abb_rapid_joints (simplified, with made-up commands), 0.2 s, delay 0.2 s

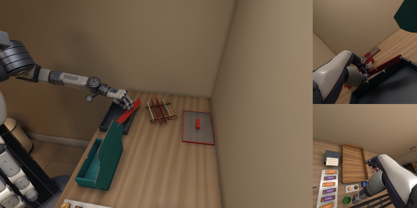R joints 125 6 -96 91 -92 84 -95, 513 90 456, 0 0 -100, 100 0 0, 96, tips 15 -12 123, 21 106 124, 4 106 125, -13 107 122, -28 104 102. L joints -58 8 50 114 115 -17 -74, 202 566 82, 51 23 -83, -76 -33 -56, 0, tips 14 -40 123, 24 -52 125, 6 -54 125, -10 -41 57, -21 -40 52. Torso joints 759. Base. Camera 778 139 721, -50 57 -65, 75 66 0
T_ROB_R: MoveAbsJ [124.8,5.9,-95.9,90.9,-92.3,83.9,-94.7], v10, fine, tool0;
T_ROB_R: g_MoveTo 96.0;
T_ROB_R: Set_thumb [14.9,-12.0,123.1];
T_ROB_R: Set_index [21.1,105.6,124.2];
T_ROB_R: Set_middle [3.9,106.3,125.3];
T_ROB_R: Set_ring [-12.5,106.7,121.6];
T_ROB_R: Set_little [-28.1,104.4,102.2];
T_ROB_L: MoveAbsJ [-58.1,8.1,50.2,114.2,114.9,-17.3,-73.7], v10, fine, tool0;
T_ROB_L: g_MoveTo 0.0;
T_ROB_L: Set_thumb [14.3,-39.8,123.1];
T_ROB_L: Set_index [24.2,-52.1,125.2];
T_ROB_L: Set_middle [6.2,-54.4,124.6];
T_ROB_L: Set_ring [-9.8,-41.1,57.1];
T_ROB_L: Set_little [-21.5,-40.3,52.3];
Set_torso [758.7];
Set_base [0.0,0.0,0.0];

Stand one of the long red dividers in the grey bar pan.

T_ROB_R: MoveAbsJ [124.8,5.9,-95.9,90.9,-92.3,83.9,-94.8], v10, fine, tool0;
T_ROB_L: MoveAbsJ [-67.2,14.7,51.0,119.9,85.6,-18.5,-36.5], v200, fine, tool0;
T_ROB_L: Set_thumb [15.7,-49.6,119.3];
T_ROB_L: Set_index [22.2,-45.1,122.4];
T_ROB_L: Set_middle [5.4,-49.1,121.4];
T_ROB_L: Set_ring [-9.9,-41.3,56.4];
T_ROB_L: Set_little [-21.5,-41.3,51.3];
Set_base [0.1,-0.1,0.0];
